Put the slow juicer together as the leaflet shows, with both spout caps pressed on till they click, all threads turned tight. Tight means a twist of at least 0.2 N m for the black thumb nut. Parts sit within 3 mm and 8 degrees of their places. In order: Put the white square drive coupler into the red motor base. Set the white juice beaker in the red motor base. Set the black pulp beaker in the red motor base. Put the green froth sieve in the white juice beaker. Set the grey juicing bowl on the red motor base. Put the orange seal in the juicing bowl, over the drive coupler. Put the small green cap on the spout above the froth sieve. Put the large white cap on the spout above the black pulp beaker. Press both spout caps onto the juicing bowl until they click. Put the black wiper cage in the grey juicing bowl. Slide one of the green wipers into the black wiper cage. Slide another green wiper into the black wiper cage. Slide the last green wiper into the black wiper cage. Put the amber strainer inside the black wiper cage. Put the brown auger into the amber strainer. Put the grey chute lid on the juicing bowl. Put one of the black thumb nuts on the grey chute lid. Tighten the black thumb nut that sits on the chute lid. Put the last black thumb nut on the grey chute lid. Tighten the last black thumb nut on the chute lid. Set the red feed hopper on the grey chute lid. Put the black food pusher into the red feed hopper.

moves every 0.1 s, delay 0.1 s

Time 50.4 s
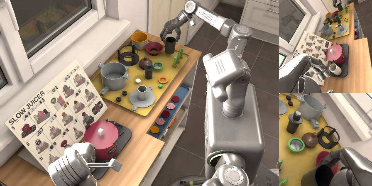C548 R545761586500600500401500490050t515513624i524578625m506578625r490540562l479540556e620718536 L464703357500600500507500400030t515475624i524431625m506431625r490460566l479461560e506708300

R500453460500503500500r500500497l500500498
R495460457499503500500
R488466452499504500500r500501497l500501498
R479477449499506500500e508496495
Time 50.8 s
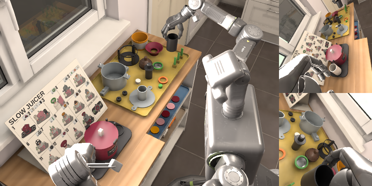C548 R544744569500600500400500494050t515513624i524578625m506578625r490540559l479540553e628715531 L464703357500600500507500400030t515475624i524431625m506431625r490460566l479461560e505709301

R473486449500509500500e502496499
R467494449500509500500r499501499l500501499
R465499450499508500500
R464502450499508500500
